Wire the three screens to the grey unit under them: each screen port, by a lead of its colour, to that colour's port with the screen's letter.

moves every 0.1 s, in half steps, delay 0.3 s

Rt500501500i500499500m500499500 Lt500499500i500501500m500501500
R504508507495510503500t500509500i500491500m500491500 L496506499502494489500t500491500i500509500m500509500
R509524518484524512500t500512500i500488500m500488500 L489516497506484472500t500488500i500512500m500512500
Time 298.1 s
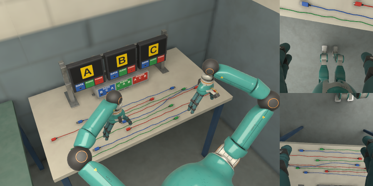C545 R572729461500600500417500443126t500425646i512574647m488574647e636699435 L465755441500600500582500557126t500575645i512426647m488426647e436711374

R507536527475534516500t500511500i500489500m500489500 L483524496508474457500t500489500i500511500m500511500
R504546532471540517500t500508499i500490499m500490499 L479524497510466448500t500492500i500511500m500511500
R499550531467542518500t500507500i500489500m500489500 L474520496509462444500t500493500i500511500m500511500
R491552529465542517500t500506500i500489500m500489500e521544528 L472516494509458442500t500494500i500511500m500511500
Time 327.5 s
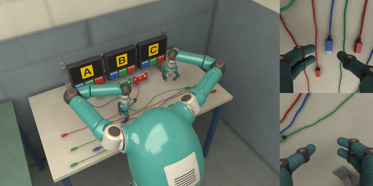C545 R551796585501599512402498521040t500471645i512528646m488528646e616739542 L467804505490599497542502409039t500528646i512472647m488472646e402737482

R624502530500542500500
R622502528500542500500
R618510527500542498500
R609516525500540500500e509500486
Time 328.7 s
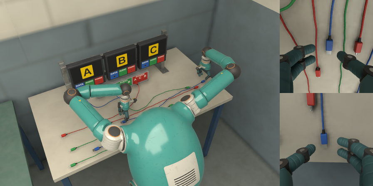C545 R612803599507599507443498582040t500471645i512528646m488528646e628730524 L467804505490599497542502409039t500528646i512472647m488472646e402737483

R503534495m500496500 L507532496t500495500i500505500m500504500
R501538496t500504500i500495500m500496500 L507536496500498500500t500495500i500505500m500505500
R501538498t500504500i500495500m500496500 L505532497t500495500i500505500m500506500
R502528500502500500500m500496500 L504524499500498500500t500495500i500505500
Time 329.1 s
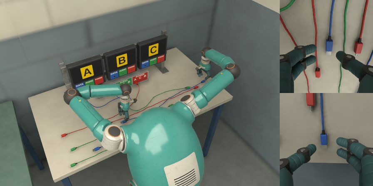C545 R612805598508599507443499582035t500473645i512525646m488526646e628730524 L467805504490600497542501409035t500526646i512475647m488474647e402738483

R500518500t500504500i500495500m500496500 L502518500t500495500i500505500m500505500
R500510500i500496500m500496500 Lt500495500i500505500m500506500
R500504500t500504500i500496500m500496500 Lt500495500i500505500m500506500
Rt500504500i500496500m500496500 Lt500495500i500505500m500506500
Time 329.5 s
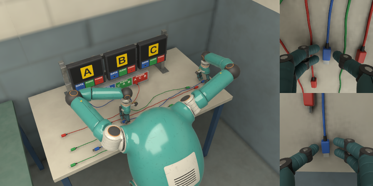C545 R612813598508599508443498582026t500478645i512520646m488522646e627731525 L468812504490599497543501410023t500520646i512480647m488480647e403742485

Ri500496500m500496500 L500502498t500497500i500505500m500503500
Rt500504500i500496500m500496500 Lt500499500i500501500
Ri500495500m500496500 Lt500493497i500504498m500506497
Rt500499500i500498500m500496500 Lt500488495i500509497m500510496
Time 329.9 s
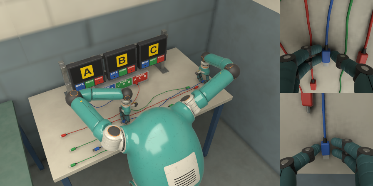C545 R612814598508599508443498582018t500482645i512516646m488517646e627731525 L468813504491600497544501410014t500515646i512484647m488485647e403743485

Rt500502499i500498499m500498499 Lt500484492i500512495m500513494
R500498498t500509496i500493497m500495497 L500498500498502500500t500482491i500513495m500514494
R495472495500492500500t500517493i500488495m500490495 L502486501498508500500t500480490i500516494m500517493
R481442490500482500500t500520491i500485494m500486494 L505470503500516500500t500483492i500514495m500515494
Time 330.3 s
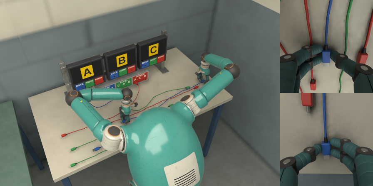C545 R612814598508599508443498582014t500484645i512514647m488514647e627731525 L468813504491600497544501410012t500514646i512485646m488486647e403743485

R456424480500472500500 L505460505500528500500t500487494i500511496m500512495
R429424472500466500500t500516493i500486495m500488496 L502458510500536502500
R405442465500466500500t500512495i500489496m500491497 L496458517500538502500
R388466463498464500500t500514494i500488495m500489496 L487460524498538500500t500486494
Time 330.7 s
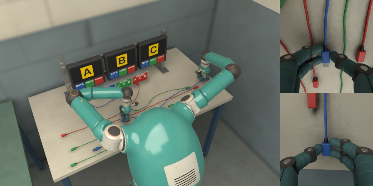C545 R610808597507599508438498578010t500486644i512513646m488513646e628729523 L469810504490599497538501407010t500513645i512486646m488486646e404741485

R381478461498464499500t500516493i500486494m500487495 L475466531498540500500e490484484
R380480461500464500500t500518491i500484493m500486494 L466476537500540500500e487488480
R380480461500464500500t500513494i500489495m500490496 L460488538500538502500
R381482461498464500500t500512495i500489496 L459496537500538502500
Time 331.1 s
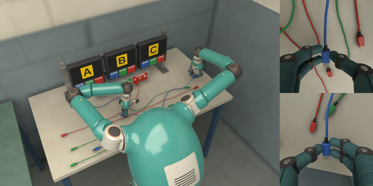C545 R590795590505599510420498559010t500486644i512513646m488513646e628728521 L468801508489599500511501401010t500513645i512486646m488486646e404736484

R382480463498466500500 L458496539500540500500
R380482463500466500500e447528570 L458498537500540500500
R380482463500464500500 L458498537500540502500
R381478461500464500500 L458500537500540502500
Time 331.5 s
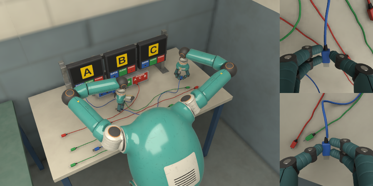C545 R564790581503599511406499535010t500486644i512513646m488513646e624733531 L460797516489599503481501402010t500513645i512486646m488486646e400736480

R381482461498464500500 L458502539500540500500
R382480463499464502500 L460504540500540500500
R382480463500466500500e394512554 L460508538500538502500
R380480463500466500500e387504544 L460510538500538502500
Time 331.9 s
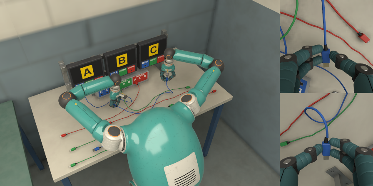C545 R537786572500599512400499508011t500486645i512513646m488513646e609739547 L450797524489599506452500412010t500513645i512486646m488486646e397738476

R380480461500464500500e385498534 L464516538500540500500
R381482461500464500500e385480519 L468520537500540500500
R384480462500464502500e391478510 L472518536500540502500
R393480466500466502500t500514494i500488495e397484500 L477520532500536502500
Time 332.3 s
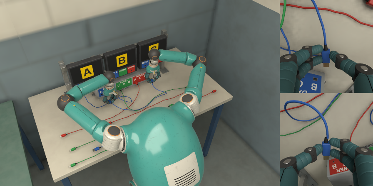C545 R510781564497599511402499482011t500486645i512513646m488513646e585742560 L441798533491599509429500430010t500513645i512486646m488486646e395740474

R415488473500478500500e417490495 L478524528500522500500
R438488480500490502500t500512495i500489496 L480520527
R469496489500496502500 L489516515
R491498498
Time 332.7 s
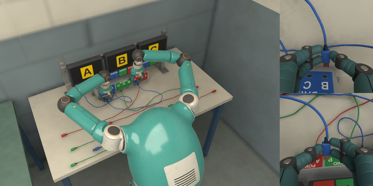C545 R485777556494599510410499456010t500486645i512513646m488513646e560738562 L435803541493599510411499454010t500513645i512486646m488486646e394744475

hold
hold
L495498512503504497500
L487498522504506493500
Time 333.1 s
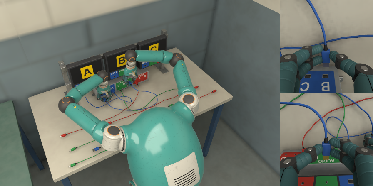C545 R477776553494599510413499451011t500486645i512513646m488513646e552737562 L432806545494599511410499456010t500513645i512486646m488486646e395746476

L486500526
L485502524500502498500
L489502521
L490500517
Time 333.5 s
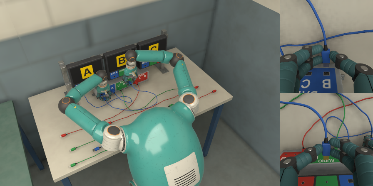C545 R477776553493599510413499451011t500486645i512513646m488513646e552737562 L431805547497599513409502459010t500513645i512486646m488486646e394747475

L493500514
L495500512
L496500507
Lt500484493i500514494m500513495
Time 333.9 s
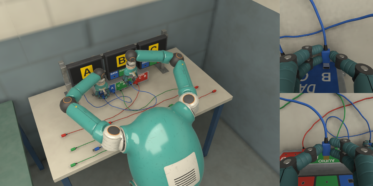C545 R477776553493599510413499452011t500486645i512513646m488513646e552737562 L428806552498599512409503459010t500513645i512486646m488486646e396748478

Lt500482492i500515494m500515494
Lt500480491i500517493m500516494
Lt500477488i500520491m500520491
L492500510t500468480i500527486m500527486
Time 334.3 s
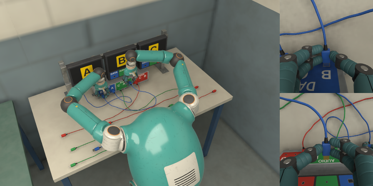C545 R477776553493599510413499452011t500486645i512513646m488513646e552737562 L428806553498599512409503460010t500513645i512486646m488486646e397748479

L489500515t500467479i500528485m500528485
L488502517
L484502520e506496507
L481504523e505494505
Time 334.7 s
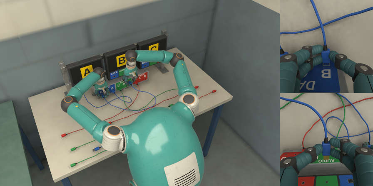C545 R477776553493599510413499452011t500486645i512513646m488513646e552737562 L427806554498599512409503460009t500512645i512486646m488487646e397748479

L481504523
hold
hold
hold
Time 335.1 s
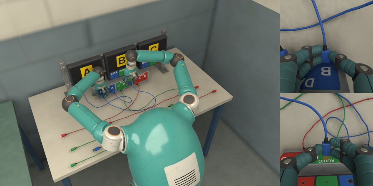C545 R477775553493599510413499452011t500486645i512513646m488513646e552737562 L426806555499599511408503460009t500512644i512486646m488487646e398748480

L490502511t500482491i500515494m500515494
L497500505t500499500i500501500m500501500
L499498502t500501500i500499500m500499500
L500494500t500502500i500498500m500498500
L504478491t500503500i500497500m500497500
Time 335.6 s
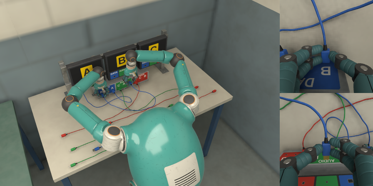C545 R477776553493599510413499452011t500486645i512513646m488513646e552737562 L426806555498599512408503460009t500512644i512485646m488486647e398747480

L511460477500498500500t500509500i500492500m500492500
L518458456500486500500t500514500i500489500m500488500
L525464442500474500500
L525466441500464500500t500507500
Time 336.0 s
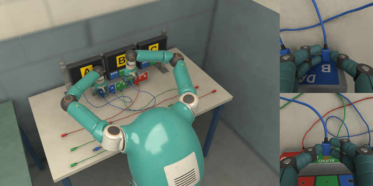C545 R477776553493599510413499452011t500486645i512513646m488513646e552737562 L427802554498599512409503459016t500516645i512482646m488483647e397746479

L525468441498456500500
R491500496498498500500 L525470441498454500500e493472481
R480498495e494496499 L525470442498452499500e495470481
R469498493499498502500e472502496 L521472441500452498500e495470479
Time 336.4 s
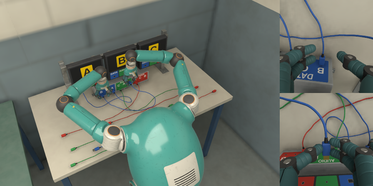C545 R477776553493599510413499452011t500486645i512513646m488513646e552737562 L432794541495599512420503441039t500528645i512472646m488472647e394741473

R463500492 L517478436498452499500
R458498496500498502500 L509480436498452500500
R453500503500496502500 L501490434498454500500
R453500511499498502500 L490498432500454498500
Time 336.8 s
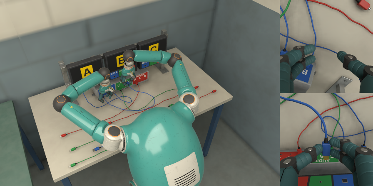C545 R472776552492599509413497450011t500486645i512513646m488513646e549737561 L437788528492599509446503416040t500529645i512472646m488472647e392735468

R459502518499498502500 L480506435500452498500
R468504520 L473514439498452499500
R476504520 L469518442498454500500
R482502521 L467520442498454500500
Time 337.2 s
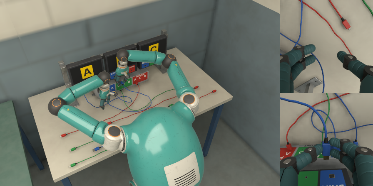C545 R462775553491599508414496449011t500486645i512513646m488513646e540737559 L437786513490599505479503402040t500529645i512472646m488472647e389732460

R487500515 L466520446498452499500
R494500508 L470516452500452498500
L473514457500456500500
L477514462498464500500
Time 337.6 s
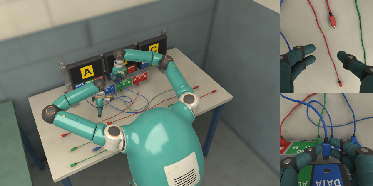C545 R457776558490599508414496448011t500486645i512513646m488513646e535738558 L430790500489599500515502401040t500529645i512472646m488472647e384732448

L480512468498474500500
L488506482
L497502495
L500500500500500500500
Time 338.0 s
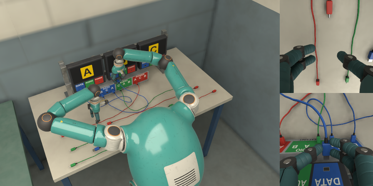C545 R456776558490599508414496448011t500486645i512513646m488513646e534738557 L424794491490599497544501410040t500529645i512472646m488472647e382733437

hold
R500500502i500488495m500491497
R496498509
R490498517
R487498522
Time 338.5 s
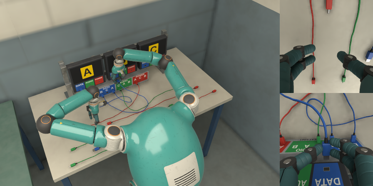C545 R456776558490599508414496448011t500486645i512513646m488513646e534738557 L423794489490599496547501412040t500529645i512472646m488472647e381733434

R487500524
R489500521
R490500519
R493500514
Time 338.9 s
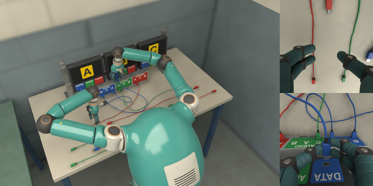C545 R454776562490599508414496448011t500486645i512513646m488513646e533738557 L423794489490599496547501412040t500529645i512472646m488472647e381733434

R495500512
hold
Rt500514494i500487494m500489496
Rt500516493i500485494m500487495
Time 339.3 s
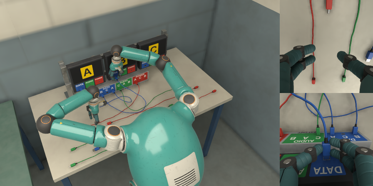C545 R453776566491599508415496448011t500486645i512513646m488513646e530738556 L423794489490599496547501412040t500529645i512472646m488472647e381733434

Rt500518492i500484493m500486494
R499502506t500522489i500481491m500483493
R497502511t500531481i500474486m500476488
R494502518t500531480i500473485m500475487
R493502522t500532480i500472485m500474486
R494504524t500531481
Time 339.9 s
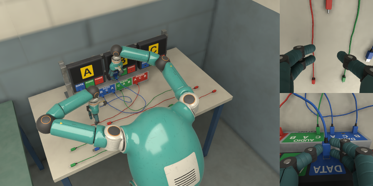C545 R452776566491599508415496448010t500486644i512513646m488513646e530738556 L423794489490599496547502412040t500529645i512472646m488472647e381733434

R494506526t500532480i500473486
R495506524
R495504524
L499502504
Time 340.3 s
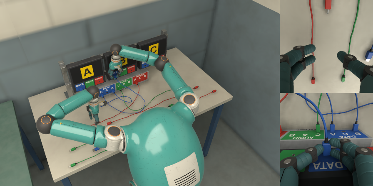C545 R451776568491599507415496448009t500487644i512513646m488513646e528738555 L423794489490599496547502412040t500529645i512472646m488472647e381733434

hold
hold
R497502515t500525486i500478490m500480490 L509504512e504494516
R498500507t500509496i500492497m500493497e504494501 L523508519
R499500504t500499500i500501500m500501500e506490501 L535510526
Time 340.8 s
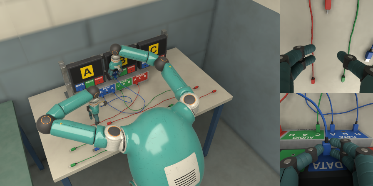C545 R451776568491599507415496447009t500487644i512514646m488513646e528738554 L423794489490599497547502412040t500529645i512472646m488472647e381733434

R502496500t500498500i500502500m500502500 L542514529
R508482490t500497500i500503500m500503500 L546518530
R520468473500502500500t500496500i500503500m500503500 L549520531
R542476443500512500500t500488501i500511500m500512500 L546524528
